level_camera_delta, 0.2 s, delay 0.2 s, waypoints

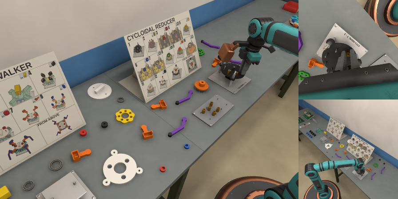R 502 659 925, 0 100 0, 13 0 -99, 13. Base. Camera 741, 5 69 72, 100 -7 0

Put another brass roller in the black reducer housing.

R500501500500500500487 B500500500
